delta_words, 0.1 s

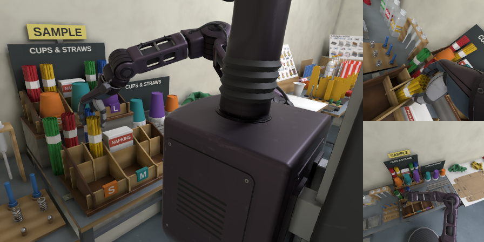R -245 282 625, -1 100 -1, -96 -1 28, 44, tips 13 10 105, 20 67 106, 6 67 105, -9 35 49, -18 35 44. Base. Camera 452, 2 39 92, 100 -5 0

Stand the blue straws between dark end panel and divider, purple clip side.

R left 1 up 12 tipaway 0 open 9t500497500i500505500m500505500r500498503l501498503 B500500500
